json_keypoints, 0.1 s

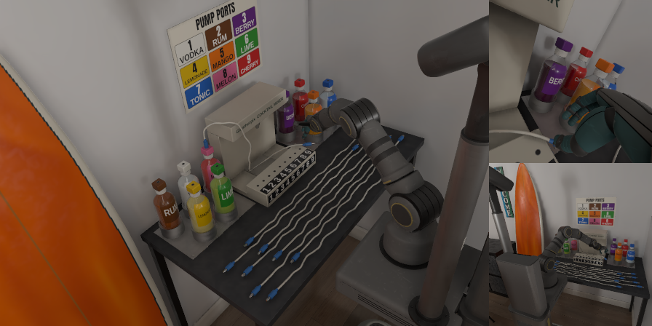R 611 -310 134, 41 4 -91, 45 -88 17, 24, tips 13 21 104, 20 58 106, 5 57 105. Base. Camera -172 797 1072, 56 -55 -62, -75 -65 -11
{"arm": {"points": [561.9, -314.8, 244.0, 600.6, -291.2, 130.7, 620.6, -329.8, 138.0], "thumb": [12.8, 20.9, 104.1], "index": [19.7, 57.7, 105.6], "middle": [5.3, 57.5, 105.2]}, "base": [0.0, 0.0, 0.000]}

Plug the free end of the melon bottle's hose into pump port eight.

{"arm": {"points": [594.6, -345.3, 243.7, 590.0, -331.2, 122.6, 620.5, -363.2, 125.8], "thumb": [12.7, 20.8, 104.1], "index": [20.1, 57.3, 105.9], "middle": [5.2, 58.0, 104.8]}}
